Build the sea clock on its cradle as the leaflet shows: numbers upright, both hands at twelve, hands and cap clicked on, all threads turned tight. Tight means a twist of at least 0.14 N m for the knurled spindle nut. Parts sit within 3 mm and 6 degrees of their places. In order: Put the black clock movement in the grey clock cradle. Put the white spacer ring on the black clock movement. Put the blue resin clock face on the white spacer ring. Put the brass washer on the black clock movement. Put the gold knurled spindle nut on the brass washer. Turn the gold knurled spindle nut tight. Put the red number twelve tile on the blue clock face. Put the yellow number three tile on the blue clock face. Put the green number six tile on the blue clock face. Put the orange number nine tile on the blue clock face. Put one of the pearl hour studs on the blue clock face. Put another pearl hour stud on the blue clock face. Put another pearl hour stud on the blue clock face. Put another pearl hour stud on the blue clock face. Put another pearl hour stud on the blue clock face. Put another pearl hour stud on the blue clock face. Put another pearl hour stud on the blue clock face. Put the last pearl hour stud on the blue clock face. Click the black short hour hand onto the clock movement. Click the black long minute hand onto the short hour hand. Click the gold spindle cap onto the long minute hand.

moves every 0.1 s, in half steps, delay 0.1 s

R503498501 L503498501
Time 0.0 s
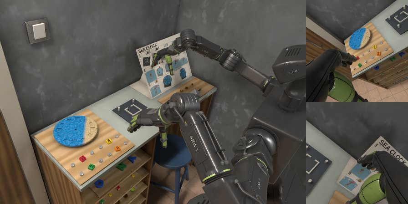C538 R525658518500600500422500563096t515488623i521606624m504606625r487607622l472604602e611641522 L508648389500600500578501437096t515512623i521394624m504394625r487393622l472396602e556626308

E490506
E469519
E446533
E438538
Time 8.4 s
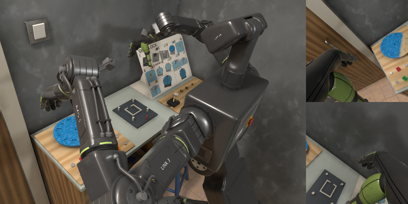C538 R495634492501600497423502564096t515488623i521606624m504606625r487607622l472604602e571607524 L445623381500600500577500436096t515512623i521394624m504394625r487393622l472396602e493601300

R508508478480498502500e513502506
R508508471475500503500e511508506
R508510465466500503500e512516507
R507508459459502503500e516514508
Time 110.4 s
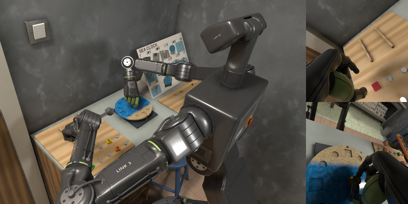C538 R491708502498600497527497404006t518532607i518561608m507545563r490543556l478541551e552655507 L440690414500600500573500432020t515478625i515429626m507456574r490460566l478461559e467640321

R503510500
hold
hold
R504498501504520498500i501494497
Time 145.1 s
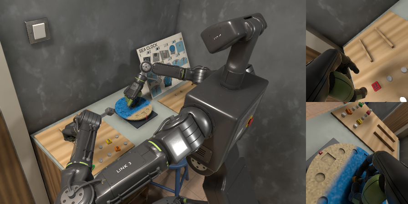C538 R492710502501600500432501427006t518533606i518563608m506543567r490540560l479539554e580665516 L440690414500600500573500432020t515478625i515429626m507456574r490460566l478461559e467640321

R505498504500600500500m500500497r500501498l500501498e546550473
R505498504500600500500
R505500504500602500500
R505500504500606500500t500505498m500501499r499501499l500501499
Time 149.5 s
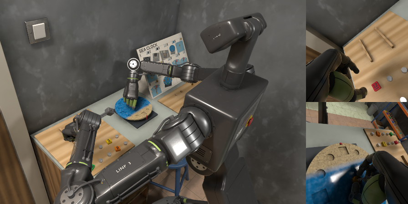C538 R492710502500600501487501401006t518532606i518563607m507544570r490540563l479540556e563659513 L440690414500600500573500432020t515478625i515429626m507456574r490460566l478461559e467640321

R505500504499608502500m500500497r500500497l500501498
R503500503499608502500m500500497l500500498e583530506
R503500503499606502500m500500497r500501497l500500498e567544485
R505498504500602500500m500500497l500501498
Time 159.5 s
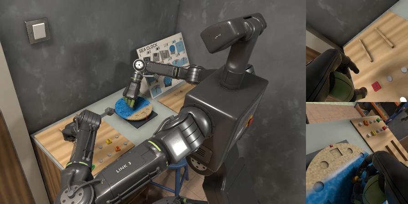C538 R491710502500600500464500407005t514533606i519562608m507544566r490540559l479540554e569663514 L440690414500600500573500432020t515478625i515429626m507456574r490460566l478461559e467640321

R505498504500550500500
R503498503500550500500e544508510
R503498503500550500500t507516491m500501499r499501499l500501499
R505498504499550502500
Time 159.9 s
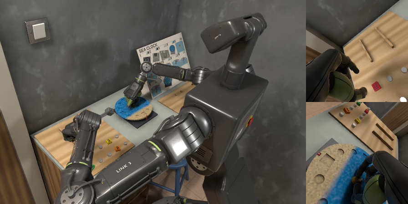C538 R492710502500600500437500422005t513533606i518562608m507544564r490541557l478541552e579665516 L440690414500600500573500432020t515478625i515429626m507456574r490460566l478461559e467640321

R505498504499550502500
R505498504500546500500t508517490r500502499
R505498504500530500500
hold
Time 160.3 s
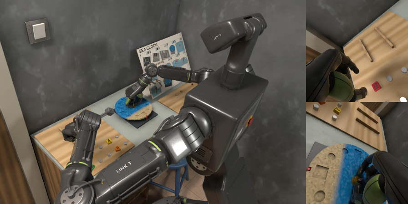C538 R492710502500600500412500452005t513533606i518562608m507545563r490542556l478542551e586667516 L440690414500600500573500432020t515478625i515429626m507456574r490460566l478461559e467640321

hold
hold
Rt505509496i501491495 L504520501499498502500t500499500i500501500
R505494504t499500500i500499500 L504546501499494502500
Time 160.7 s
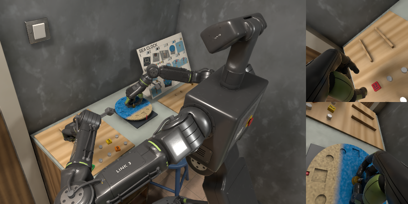C538 R492710502500600499410500456005t513533606i518562608m507545563r490543556l478542551e587668516 L440690414500600500573500432020t515478625i515429626m507456574r490460566l478461559e467640321

R505478504t500497501i500502500 L504566501500492500500
R503458505t500495501i500504500 L503574500500490500500
R505444504i500504499m500500501 L503566500500492500500
R513442503t502497500i499503500m500499505r500499502l500500503 L503550500500496500500
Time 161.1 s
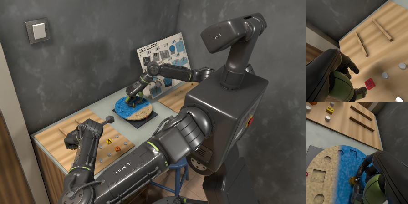C538 R492708502500600500410500456007t513532606i518563608m507545563r490543556l478542551e587666517 L440701414500600500576500435019t515477625i515429626m507456574r490460566l478461559e467646322

R535450514494506501500t503498500m500500506r500498506l501498505 L503526500
R557464526487512500500m500500506r500498504l501497506
R573482534480518499500t502499500m500500506r500498506l500499503
R580494537476522501500r500499505l500500502
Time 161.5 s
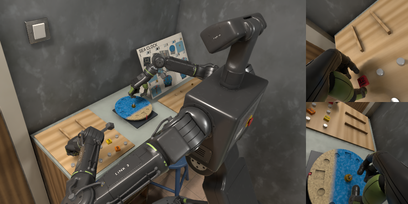C538 R498696505500600496408498461013t516527607i517567608m507544569r490541560l479540556e593662520 L440711414500600500578500437019t515477625i515429626m507456574r490460566l478461559e468649323

R580498537473524501500m500499503l500500502
R579500536472524500500
R579500536472526500500m499500501r500500501e591470497
R580500538473526501500r500500501l501500501 Le496496505
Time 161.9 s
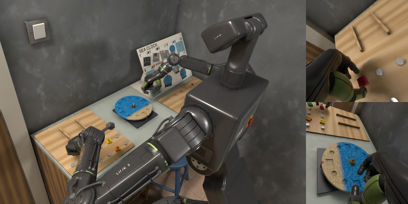C538 R513695512497598479403492476013t517527607i517567608m507544573r490540565l478540558e613660520 L441711414500600500578500437019t515477625i515429626m507456574r490460566l478461559e468649323

R582500536474524500500m500500501
R582502536473524498500
R582502536472524500500l500499501
R580500535472524500500
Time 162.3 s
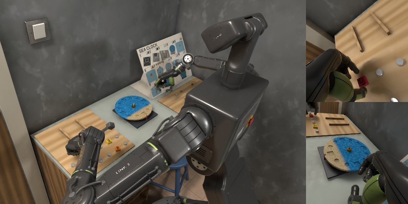C538 R533695520490591459401489500013t517527607i517567608m506543574r490540566l479540559e632651518 L441710415500600500578500437019t515477625i515429626m507456574r490460566l478461559e468648323

R579500533474524500500
R573500531476524501500
R561500527479520501500 L500498500
R544500518484514500500
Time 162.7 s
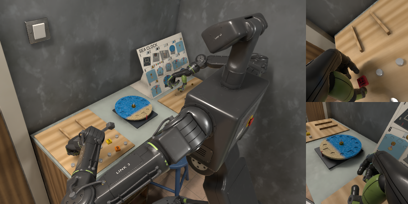C538 R549695527480581445403490520013t517527607i517567608m506543574r490540566l479539560e644638515 L441711415500600500578500437019t515477625i515429626m507456574r490460566l478461559e468648324

R525498507490506500500
hold
R501498498500500500500
hold
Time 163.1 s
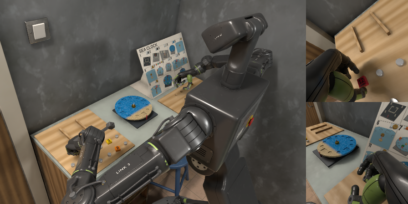C538 R555695529476577440404492527013t517527607i517567608m506543574r490540566l479539560e646632515 L441710415500600500578500437019t515477625i515429626m507456574r490460566l478461559e468648324

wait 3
R501498496
R499498494
hold
hold
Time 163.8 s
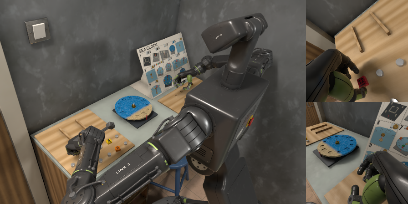C538 R555695529477577440404492527013t517527607i517567608m506543574r490540566l479539560e646632515 L441710415500600500578500437019t515477625i515429626m507456574r490460566l478461559e468648324

hold
L501498498
Le510520498
Le518536497
Le521542499
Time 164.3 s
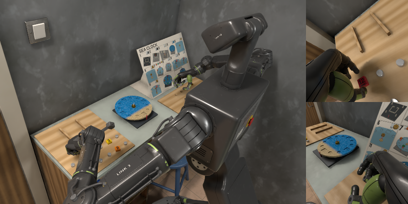C538 R555695529476577440404492527013t517527607i517567608m506543574r490540566l479539560e646632515 L441710415500600500578500437019t515477625i515429626m507456574r490460566l478461559e468650324

Le523542501
L500498500e526546503
Le529550506
Le532554508
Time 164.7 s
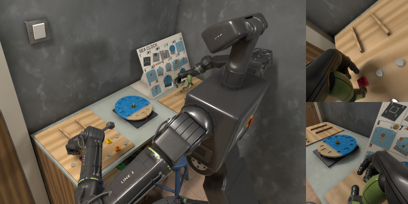C538 R555695529476577440404492527013t517527607i517567608m506543574r490540566l479539560e646632515 L441710415500600500578500437019t515477625i515429626m507456574r490460566l478461559e473659324

L500498497e534556512
Le537558518
Le536552519
hold
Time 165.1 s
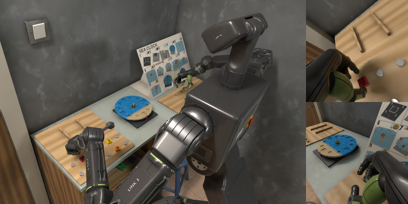C538 R555695529476577440404492527013t517527607i517567608m506543574r490540566l479539560e646632515 L441710415501600500578499437019t515477625i515429626m507456574r490460566l478461559e481671326

hold
hold
L498510496502498501500
L498518493
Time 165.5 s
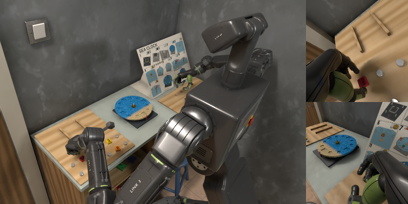C538 R555695529476577440404492527013t517527607i517567608m506543574r490540566l479539560e646632515 L441711415500600500578500438019t515477625i515429626m507456574r490460566l478461559e483675327

L499522494
L501518498
L501510498
hold
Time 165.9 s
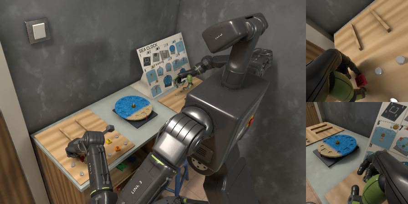C538 R555695529476577440404492527013t517527607i517567608m506543574r490540566l479539560e646632515 L441714414500600500579500438019t514477624i515429626m507456574r490460566l478461559e485675327

Lt501500500
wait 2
L501502496
L501496496
Lt501500500
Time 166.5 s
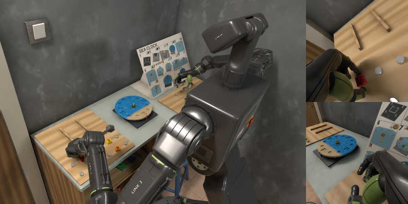C538 R555695529476577440404492527013t517527607i517567608m506543574r490540566l479539560e646632515 L441714414500600500578500438019t515477624i515429626m507456574r490460566l478461559e485675327

L501496498
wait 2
Lt499495500i500506500
hold
Lt500495500i500506500
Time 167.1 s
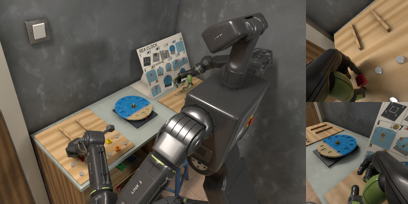C538 R555695529476577440404492527013t517527607i517567608m506543574r490540566l479539560e646632515 L441714414500600500579500438018t515476624i515430626m507456574r490460566l478461559e485675327

Lt500496500i500506500
Lt500496500i500506500
Lt500499500i500502500
Lt501496499i501506498
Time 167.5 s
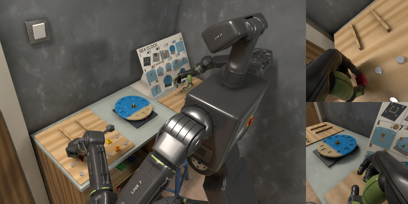C538 R555695529476577440404492527013t517527607i517567608m506543574r490540566l479539560e646632515 L441714414500600500579500438010t515471625i515437626m507456574r490460566l478461559e485675327

Lt501491497i502510496m500500497r500500497l501500498
L500496497t501486496i502513495
L500478497i502512496m500500497r500500497l501500497
L500456503m500500497r500500497
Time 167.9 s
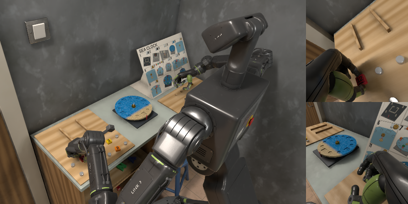C538 R555695529476577440404492527013t517527607i517567608m506543574r490540566l479539560e646632515 L441713414500600500579500438008t515471624i516439625m507456572r490460564l479460558e485675326

L508444522m500500497l500500498
L518446548m500500497r500500497l500500498
L526464573500502500500
R500498500 L531484588m500500497r500499497l500499498
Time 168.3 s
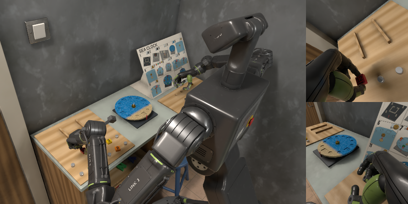C538 R555695529476577440404492527013t517527607i517567608m506543574r490540566l479539560e646632515 L442704417500600500579500438008t515471624i516439625m507456569r490460561l479460555e480675332

L532496593500502500500
L534496595500502500500t502487496m500500497r500499497l500499498
L534496595500502500500
L535496593502502501500m500499498r500499498l500499498
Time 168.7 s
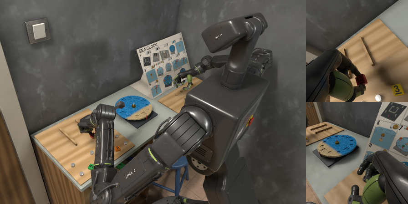C538 R555695529477577440404492527013t517527607i517567608m506543574r490540566l479539560e646632515 L449701440500600500577500437008t515471624i516439625m507456565r490459558l478459553e478682353

L535496593502504501500
L533494592
L532494593
L534496595502502501500
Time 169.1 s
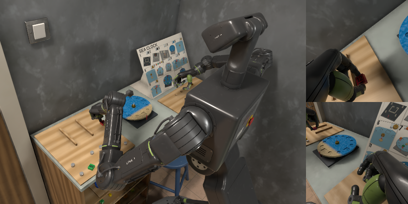C538 R555695529476577440404492527013t517527607i517567608m506543574r490540566l479539560e646632515 L457701461499600500576500435008t515470624i516439625m507455563r490458556l478458551e479684375

L536496594502504501500e506478585
L535496593e497468580
L532494593501502498500e508468582
L533496592501502498500e524472584
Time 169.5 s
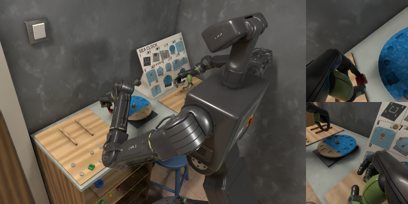C538 R555695529477577440404492527013t517527607i517567608m506543574r490540566l479539560e646631515 L464700482499600500575501434008t515470624i516439625m507455563r490458556l478458551e480680394

L535494593e528468582
L535496593502502501500e518452579
L531500585e508442569
L525506570503502500500e509446559
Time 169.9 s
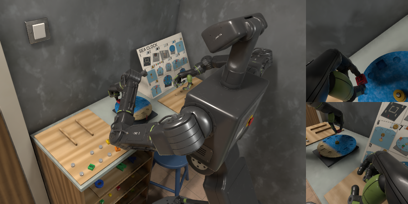C538 R555695529476577440404492527013t517527607i517567608m506543574r490540566l479539560e646631515 L472700503499600499574500433008t515470624i516439625m507455563r490458556l478458551e485672412

L517520545e506464536
L508528522e502478520
L502520504
hold
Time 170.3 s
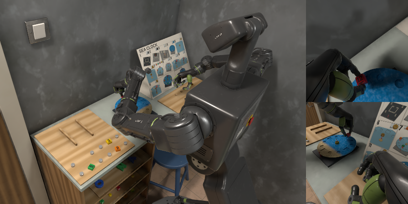C538 R555695529476577440404492527013t517527607i517567608m506543574r490540566l479539560e646631515 L476704514499600500574501432008t515470624i516439625m507455563r490458556l478458551e486663420

hold
L500498497
hold
L500500497494498501500
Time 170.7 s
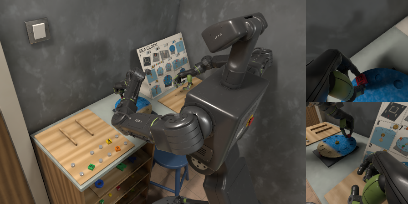C538 R555695529476577440404492527013t517527607i517567608m506543574r490540566l479539560e646631515 L476705515499600500574501432008t515470624i516439625m507455563r490458556l478458551e486663420

L500502497489498501500e506478521
L500502497
L500502497e496486507
L500506497e496488505
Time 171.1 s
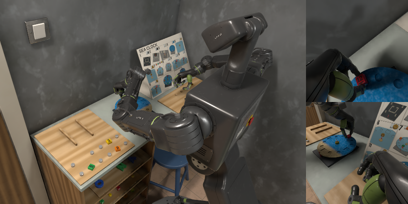C538 R555695529476577440404492527013t517527607i517567608m506543574r490540566l479539560e646631515 L476706514499600495574498433008t515470624i516439625m507455563r490458556l478458551e486661422

L498504496e496490505
hold
hold
hold
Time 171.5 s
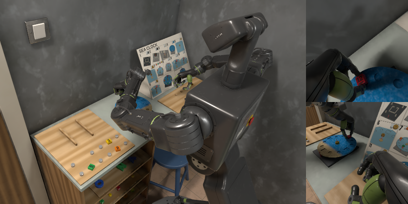C538 R555695529476577440404492527013t517527607i517567608m506543574r490540566l479539560e646631515 L476706514499600496574498433009t515471624i516439625m507455563r490458556l478458551e485659422

L500498497
L501494496498498499500e496486507
L503494497494498501500e500480513
L501496498493496502500e508480519
L503500500
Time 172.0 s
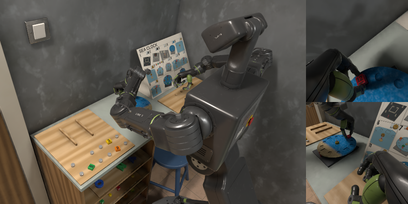C538 R555695529476577440404492527013t517527607i517567608m506543574r490540566l479539560e646631515 L476706514498600493575497434008t515470624i516439625m507455563r490458556l478458551e484657423

L501502498e504490508
Le501492506
hold
hold
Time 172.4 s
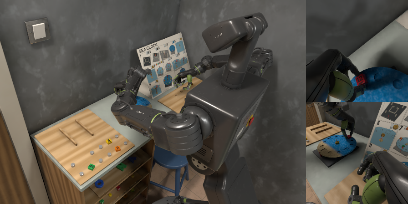C538 R555695529476577440404492527013t517527607i517567608m506543574r490540566l479539560e646631515 L476706515498600492576497435009t515470624i516439625m507455563r490458556l478458551e485654425

hold
L501498496
L501494496e497490503
L501494498497500500500e502482510
L501496498494500501500e507482514
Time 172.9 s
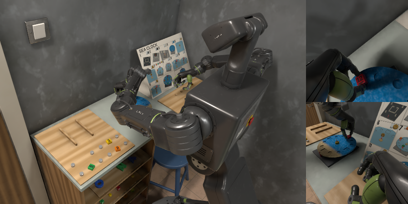C538 R555695529476577440404492527013t517527607i517567608m506543574r490540566l479539560e646631515 L476706514498600492576496435009t515470624i516439625m507455563r490458556l478458551e484654425

L503502497e507488511
L503504497e504492508
hold
hold
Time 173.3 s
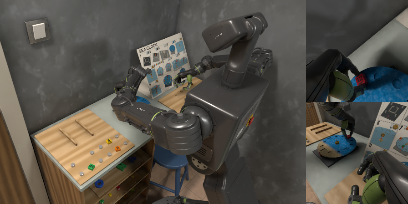C538 R555695529476577440404492527013t517527607i517567608m506543574r490540566l479539560e646631515 L476706515497599490576495435008t515471624i516439625m507455563r490458556l478458551e484651426

hold
Lt501493499i501506499
Lt500499500i500499500
Lt500502500i500498500e501492506
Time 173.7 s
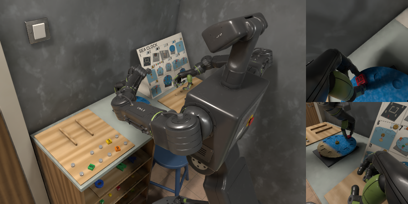C538 R555695529476577440404492527013t517527607i517567608m506543574r490540566l479539560e646631515 L476706515498599490576495435009t515471624i516439625m507455563r490458556l478458551e484650427

Lt500504500i500495500
L500502497t500506499i500491500m500500502r500501502l500501501
Lt500506500i499489501m500501505r500501506l501503503
Lt500502500i499489501m499500506r500501505l501502505
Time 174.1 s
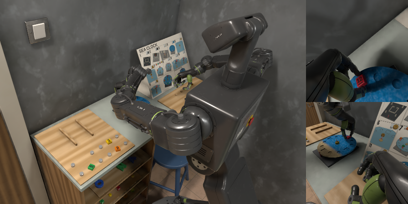C538 R555695529476577440404492527013t517527607i517567608m506543574r490540566l479539560e646631515 L476706515498599490576495435014t515475624i516437624m507455564r490458556l478459551e484649427

Li499490501m499500506
Lm500501505r500500502l500500502
Li500501500m500501504l500500502
L501484496i500504500m500500502r500500502e498486506
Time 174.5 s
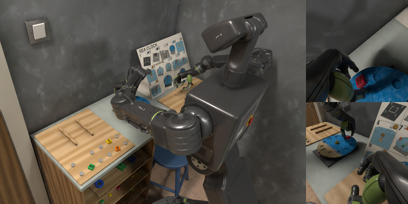C538 R555695529476577440404492527013t517527607i517567608m506543574r490540566l479539560e646631515 L476707515498599489576495435022t515478624i515425625m506456572r491459562l479461556e484649427

L499464494t500499500m500500502r499500502l500500502
L497456475m500500501l500500502
L493462442503504500500r500500502
L487476415503506500500i500501500l500500502
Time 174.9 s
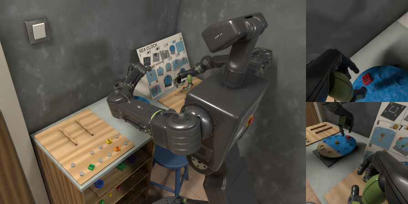C538 R555695529476577440404492527013t517527607i517567608m506543574r490540566l479539560e646631515 L476701513498599490576495435020t515477624i515428625m506457574r490459564l478461558e480647425

L484492399504508498500
L485504395504508498500r500500501
L487506393503508497500
L487506393503508497500
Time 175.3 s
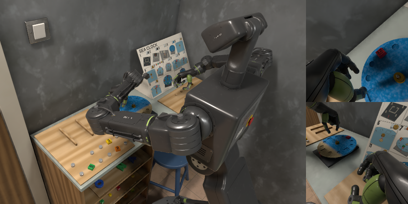C538 R555695529476577440404492527013t517527607i517567608m506543574r490540566l479539560e646631515 L472699491497600494572497430019t515477624i515429625m506457574r490459566l478461560e465650406

L487506393504508498500
L487506393504508498500
L487506393504510495500
L485506395504510495500
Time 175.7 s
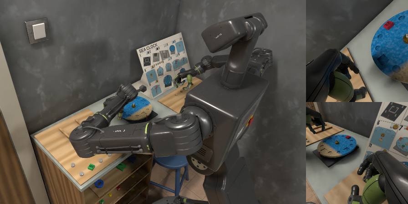C538 R555695529476577440404492527013t517527607i517567608m506543574r490540566l479539560e646631515 L469700471498600497568499427019t515477624i515429625m506457574r490459566l478461560e457652382

L485506395504508498500
L487510402503506500500e501484392
L490520414e505482409
L493532440
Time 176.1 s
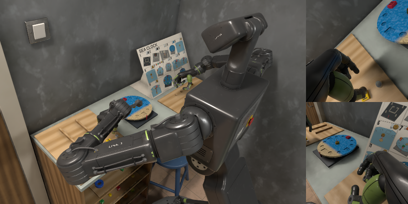C538 R555695529476577440404492527013t517527607i517567608m506543574r490540566l479539560e646632515 L466703447499600500563501422019t515477624i515429625m506457574r490459566l478461560e455651357

L495538468
L499532486
hold
hold
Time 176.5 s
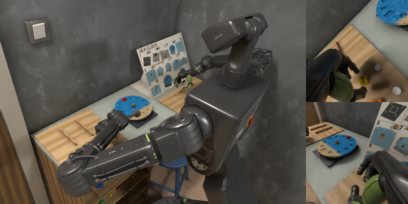C538 R555695529476577440404492527013t517527607i517567608m506543574r490540566l479539560e646632515 L465710441500600500563500422019t515477624i515429625m506457574r490459566l478461560e457651348

hold
hold
L500478500
L501458506501502498500
L504454524501512498500
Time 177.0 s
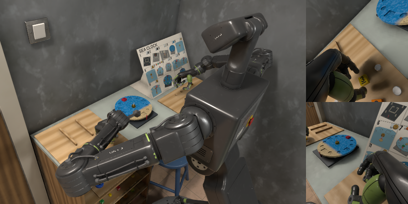C538 R555695529476577440404492527013t517527607i517567608m506543574r490540566l479539560e646632515 L465708441500600500563500422019t515477624i515429625m506457574r490459566l478461560e457651348

L506464543498520499500
L508476556500528497500
L509488559501534498500
L510492557501534498500
